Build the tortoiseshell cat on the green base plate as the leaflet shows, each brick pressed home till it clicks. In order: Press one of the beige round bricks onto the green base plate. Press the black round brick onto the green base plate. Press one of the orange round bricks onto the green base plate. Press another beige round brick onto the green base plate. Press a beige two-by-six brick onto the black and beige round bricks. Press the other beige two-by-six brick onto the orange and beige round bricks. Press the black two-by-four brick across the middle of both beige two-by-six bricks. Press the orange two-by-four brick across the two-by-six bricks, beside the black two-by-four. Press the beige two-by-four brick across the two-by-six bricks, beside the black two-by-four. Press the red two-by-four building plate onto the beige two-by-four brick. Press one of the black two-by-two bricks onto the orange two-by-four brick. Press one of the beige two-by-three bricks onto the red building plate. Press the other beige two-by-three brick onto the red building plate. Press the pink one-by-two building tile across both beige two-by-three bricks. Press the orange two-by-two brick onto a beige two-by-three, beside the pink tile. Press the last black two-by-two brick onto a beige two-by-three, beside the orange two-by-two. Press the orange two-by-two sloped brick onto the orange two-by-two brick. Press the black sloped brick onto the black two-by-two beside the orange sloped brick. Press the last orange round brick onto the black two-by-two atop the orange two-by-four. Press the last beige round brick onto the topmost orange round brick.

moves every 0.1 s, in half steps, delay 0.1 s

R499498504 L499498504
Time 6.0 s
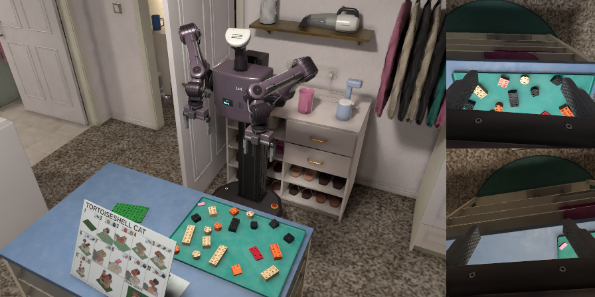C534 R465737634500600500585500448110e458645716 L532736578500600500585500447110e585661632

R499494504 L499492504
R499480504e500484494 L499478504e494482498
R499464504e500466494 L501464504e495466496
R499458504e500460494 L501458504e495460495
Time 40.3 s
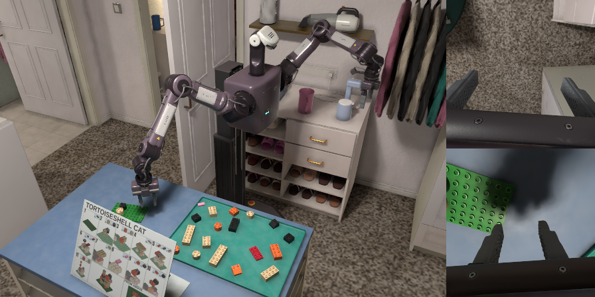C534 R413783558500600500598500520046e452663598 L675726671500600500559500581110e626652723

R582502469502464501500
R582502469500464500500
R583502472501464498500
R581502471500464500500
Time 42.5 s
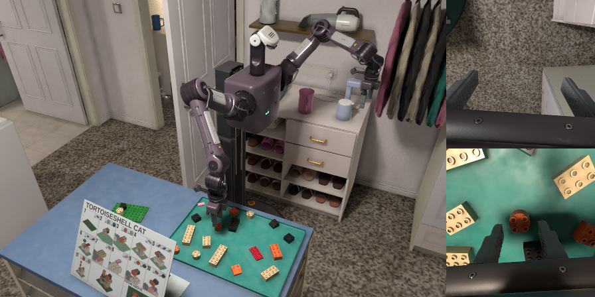C534 R486787534500600500538500593046e469661576 L675726671500600499559501581110e626651723

R502504494
R502504494500498500500
hold
hold
R500514494
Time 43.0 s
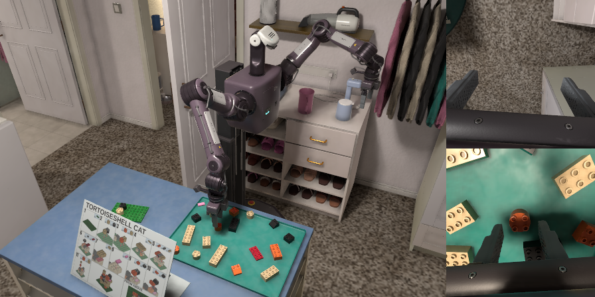C534 R486787534500600500537500593046e469661576 L675726671500600500559501581110e626651723

R500524492
R500532494
R500534494
R501528496
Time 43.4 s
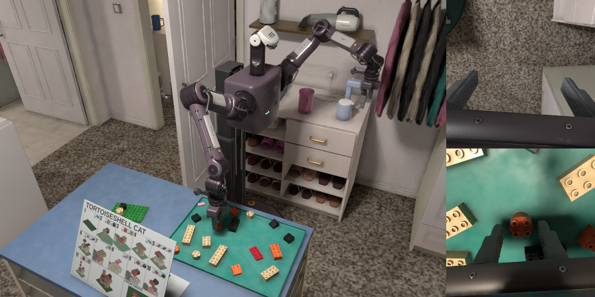C534 R486792533500600500537500593046e469665573 L675726671500600500559501581110e626651723

R501518496
R501512496
hold
R499504496
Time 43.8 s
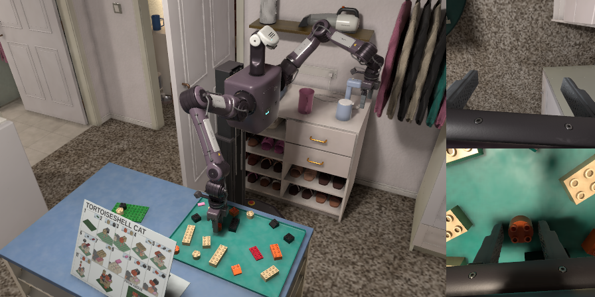C534 R486794533500600500537500593046e469667572 L675726671500600500559501581110e626651723

hold
R499504496500500500460
R501504496500500500460
R501502496500500500460
hold
R501504496500500500467
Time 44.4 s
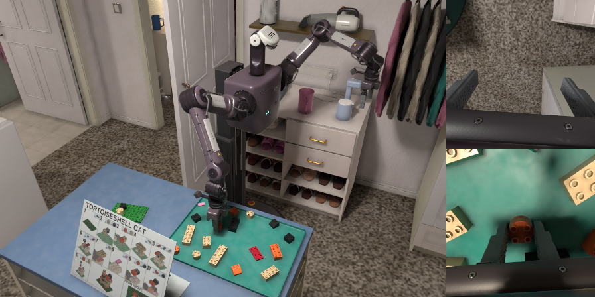C534 R486794533500600500537500593030e468666572 L675726671500600500559501581110e626651723

hold
R499502496
R497490497
R490478497500498500500
R475474501
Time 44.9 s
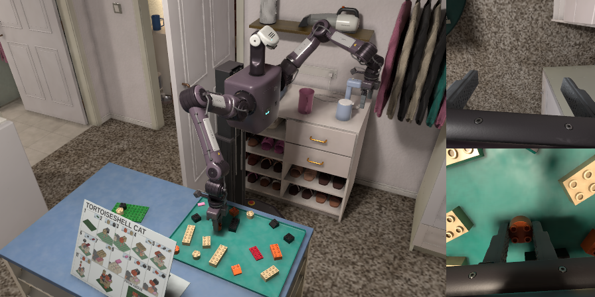C534 R486793533500600500537500593029e468665573 L675726671500600500559500581110e626651723

R459474507500498500500
R438478514
R421484515502496501500
R410492518
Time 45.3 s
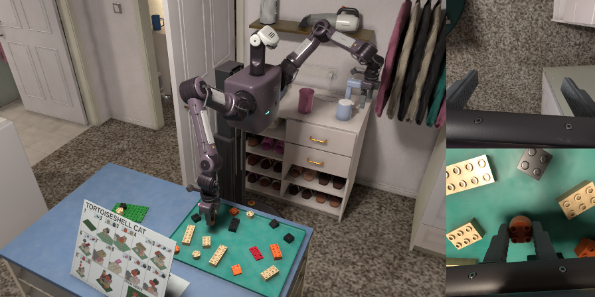C534 R474786537500600500536500593029e468658581 L675726671500600499559501581110e626651723

R405498519500496500500
R403500518500496500500
R403500520499496502500
R403500520499496502500
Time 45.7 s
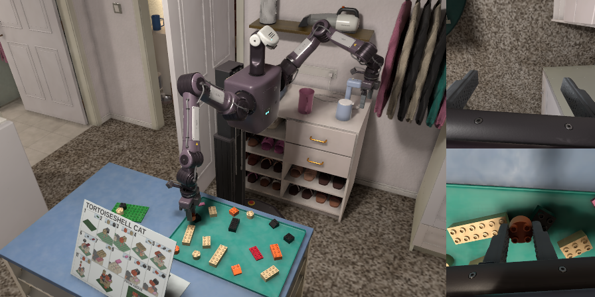C534 R456785541500600500533500594029e466657584 L675726671500600499559501581110e626651723

R403500520500496500500e494490521
R405500521500496500500
R405500521499494502500
R403502520
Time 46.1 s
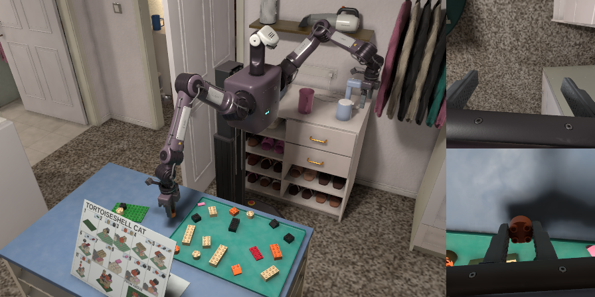C534 R434784546500600500530500595029e464658586 L675726671500600499559501581110e626651723

R403502520502496501500
R403502520502496501500
R405502519499496502500
R413508519
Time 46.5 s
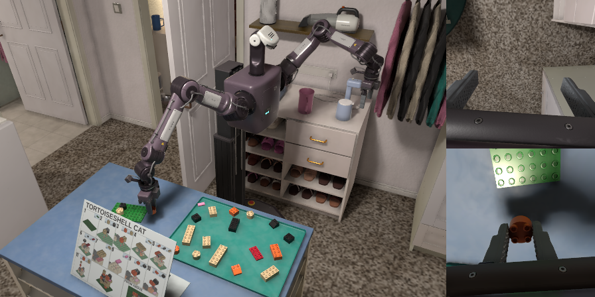C534 R413784552500600500526500596029e459663586 L675726671500600499559501581110e626651723

R422516517500498500500
R438522512
R457528506502498501500
R474528503
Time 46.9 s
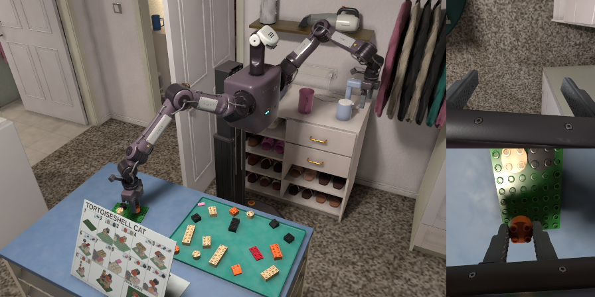C534 R396786556501600499525500597029e452671587 L675726671500600499559501581110e627651723

R490522499
R497514497
hold
hold
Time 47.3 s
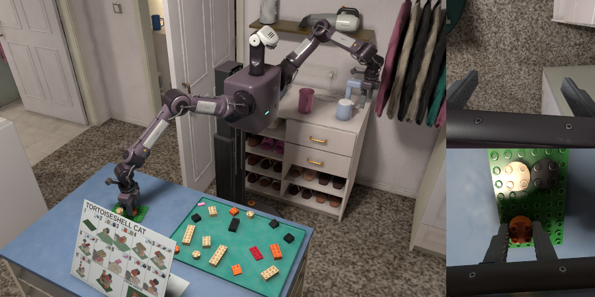C534 R392790557500600500524500597029e450676586 L675726671500600500559501581110e627651723

hold
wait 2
R498502499
hold
hold
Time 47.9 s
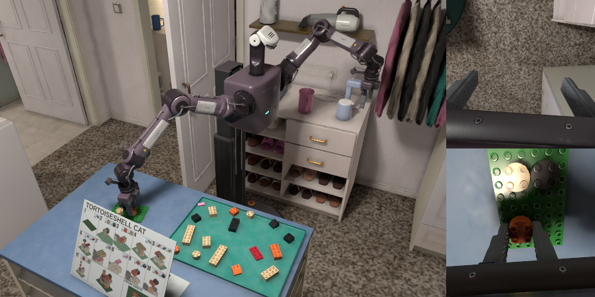C534 R392790557500600500524500597029e450676586 L675726671500600499559501581110e627651723

hold
R499508496500498500500
R499514496
R501516496500498500500
R501514498
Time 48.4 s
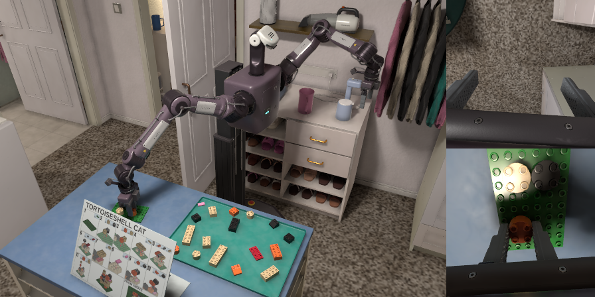C534 R392792557500600500523500597029e450677586 L675726671500600499559501581110e627651723

R499510498
R499508498
hold
hold
R501512498
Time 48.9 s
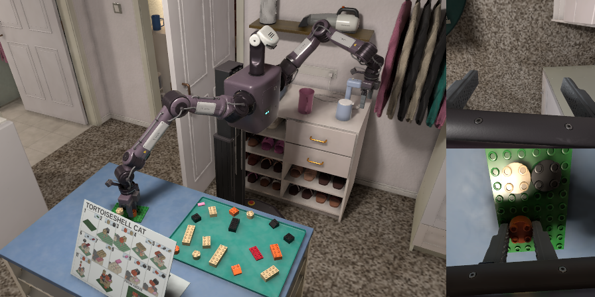C534 R392793557500600500523500597029e449678586 L675726671500600499559501581110e627651723

R501516498
R501520498
R501524496
R501522496
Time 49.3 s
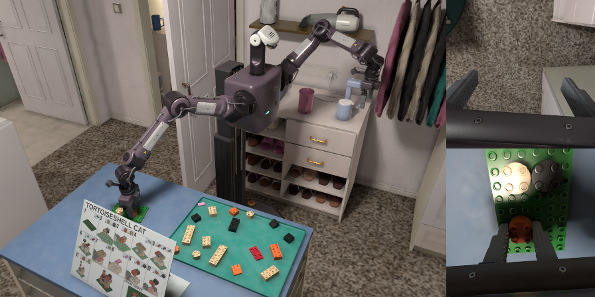C534 R392794557500600499523501597029e449678586 L675726671500600499559501581110e627651723

R501524496
hold
R501522498
R501516496
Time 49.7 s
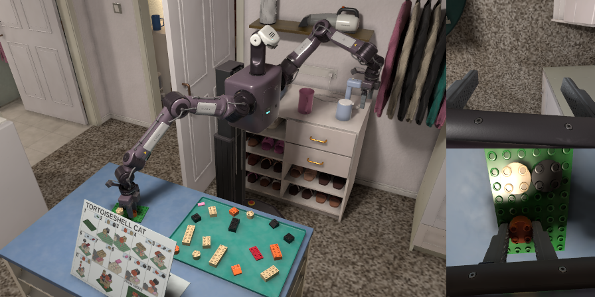C534 R392794557500600500523500597029e449679585 L675726671500600499559501581110e626651723

R501508496
R501506496
hold
hold
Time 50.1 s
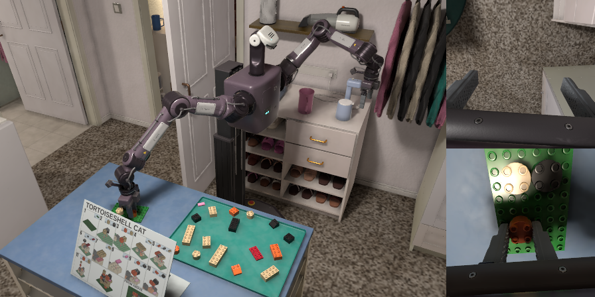C534 R392794557500600500523500597029e449678586 L675726671500600500559500581110e626651723

hold
R501506498500500500516
hold
hold
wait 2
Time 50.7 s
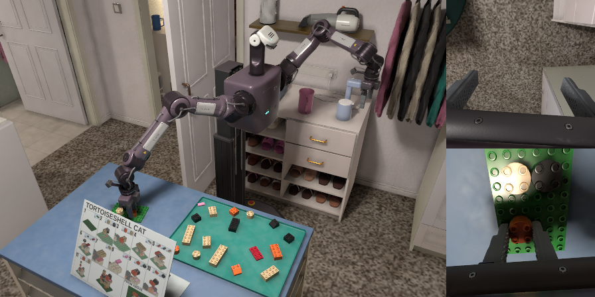C534 R392794557500600500523500597031e449678586 L675726671500600499559501581110e626651723

hold
R499500496
R499488496
R501476496
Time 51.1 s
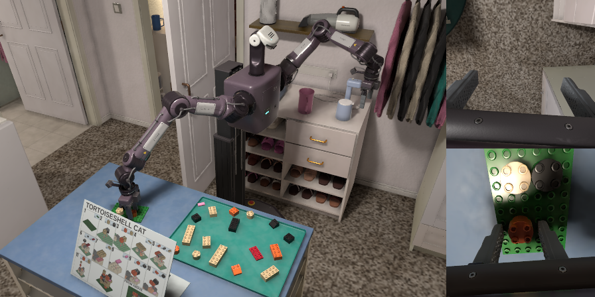C534 R392794557500600500523500597045e449678586 L675726671500600500559500581110e627651723

R506468493
R515466484
R533472470500502500500
R550480454
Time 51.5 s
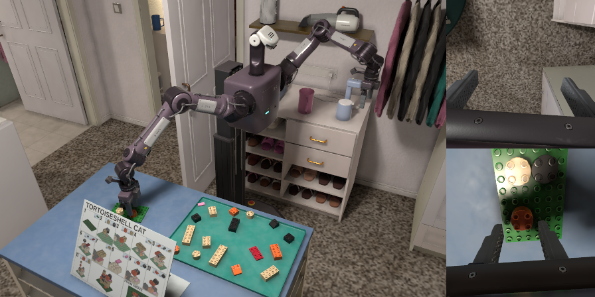C534 R394787556500600500523500597045e452673586 L675726671500600499559501581110e627651723

R564488441502504501500
R572494435
R577500433501504498500
R577502433501504498500
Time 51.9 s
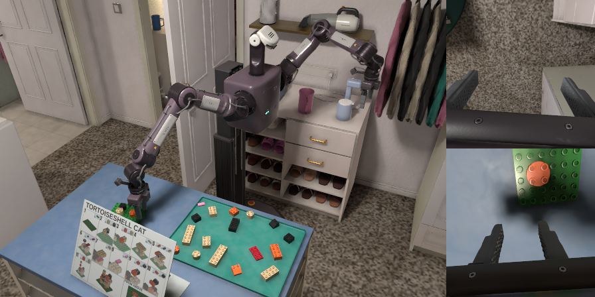C534 R410783542500600500525500597045e459667582 L675726671500600500559500581110e627651723

R577502433500504500500
R577502435500504500500
R577502433500504500500
R577500433500504500500e524484490
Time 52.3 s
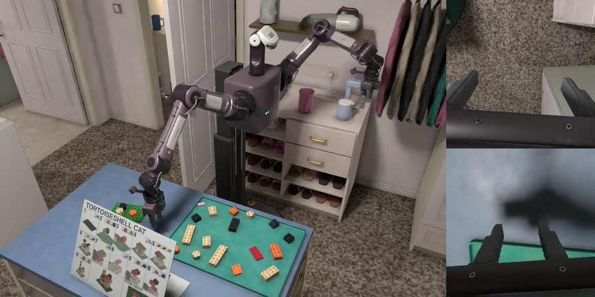C534 R425782530500600500528500596045e462666578 L675726671500600500559500581110e626651723

R578500431500504500500
R578502431500504500500
R576502430500504500500
R575502432500504500500
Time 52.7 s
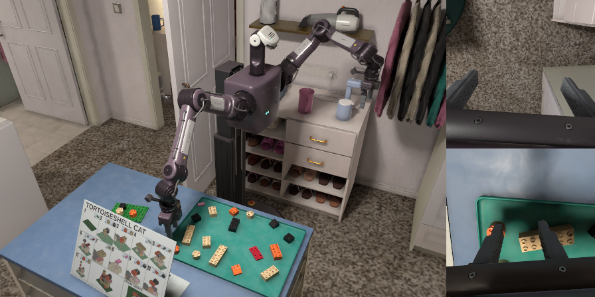C534 R443782515500600500532500595045e467668572 L675726671500600500559500581110e626651723

R572506435
R564510441500502500500
R554514449
R541518458
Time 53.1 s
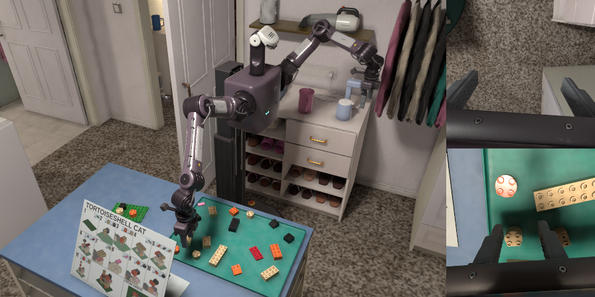C534 R460783501500600500535500594045e473674563 L675726671500600500559500581110e626651723

R527520470500500500500
R516520482
hold
R503506490
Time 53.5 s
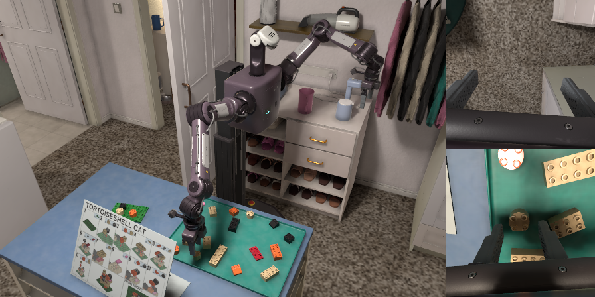C534 R465786497500600500535500594045e474678561 L675726671500600500559500581110e626651723

hold
hold
R503516490
R501530490
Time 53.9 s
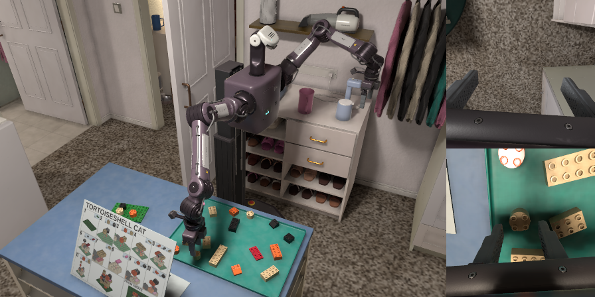C534 R465787497500600500535500594045e474679561 L675726671500600499559501581110e626651723

R501536488
R503536488500500500500
R503528490
R505520491
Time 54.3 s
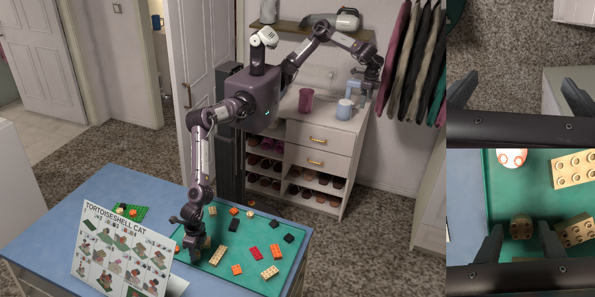C534 R465793497500600500535500594045e474683559 L675726671500600500559500581110e626651723

R503512490
hold
hold
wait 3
R505506491
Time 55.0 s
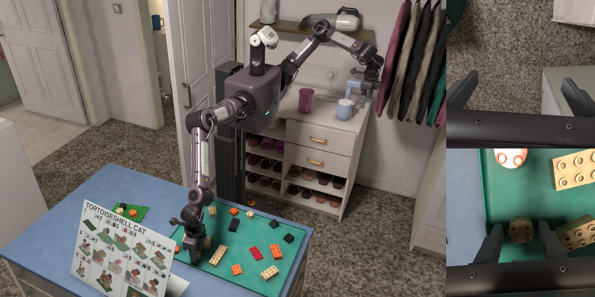C534 R465794497500600499535500594045e473684559 L675726671500600500559501581110e626651723

hold
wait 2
R503506490500500500460
R503506490500500500460
R503504490500498500460
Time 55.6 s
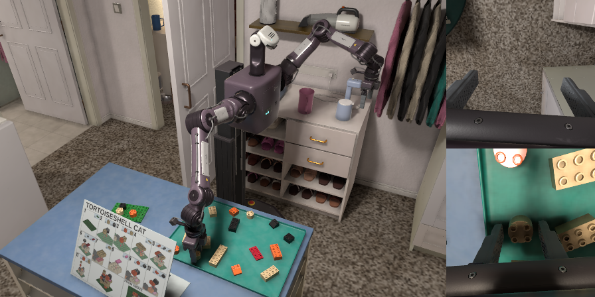C534 R465795497500600499535501594045e473685559 L675726671500600500559500581110e626651723

hold
hold
R503506490502500501469
hold
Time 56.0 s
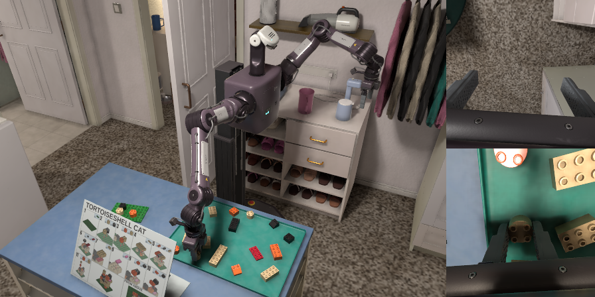C534 R465794497500600499535501594030e473685559 L675726671500600500559500581110e626651723

hold
R500498494500502500500
R497484497500506500500
R487472509500512500500e492442529
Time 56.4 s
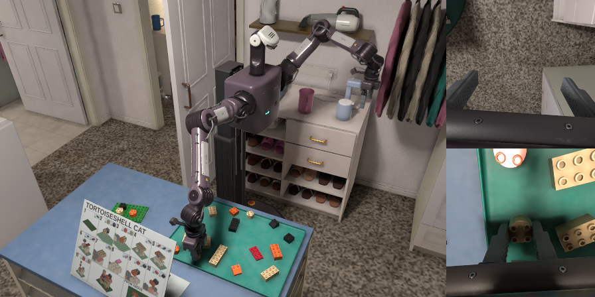C534 R464793497500600500537500593029e473683560 L675726671500600500559500581110e626651723

R473466523502518501500
R456470537502524501500
R445480547502530501500
R437488553502534501500
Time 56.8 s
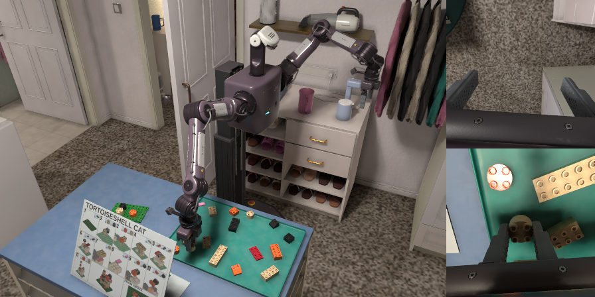C534 R459787503500600500548500588029e471676564 L675726671500600499559501581110e626651723

R437494555500534500500
R439498553500536500500
R440498551502536501500
R440498550502536501500
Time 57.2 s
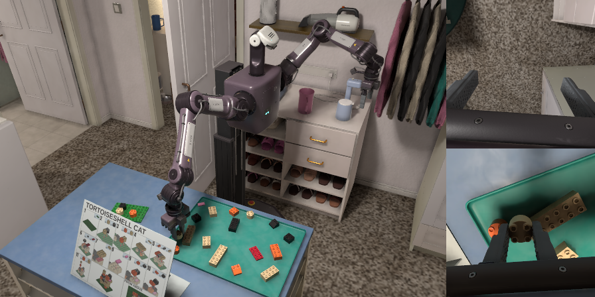C534 R443784518500600499573500569029e462669575 L675726671500600499559501581110e626651723

R442498550502536501500
R442498550502536501500
R442498550502536501500
R442498550500536500500e481474553
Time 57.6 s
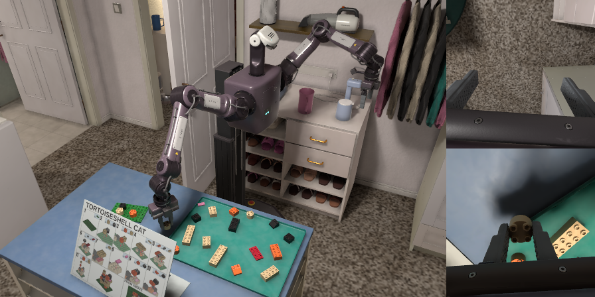C534 R430783530500600500589500546029e457667583 L675726671500600499559501581110e626651723

R442498550500534500500
R442498550502534501500
R440498551502536501500
R437498553499536502500
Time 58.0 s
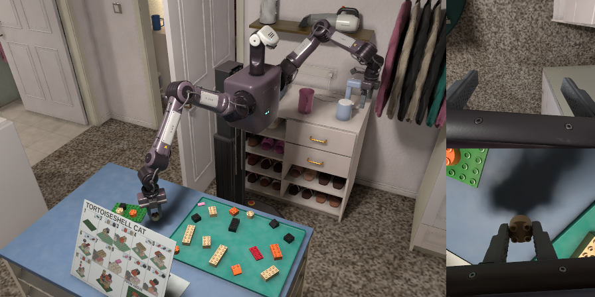C534 R418782542500600500598499520029e453666591 L675726671500600499559501581110e626651723

R437498555499536502500
R434500556502534501500
R434504556502532501500
R442512550500528500500
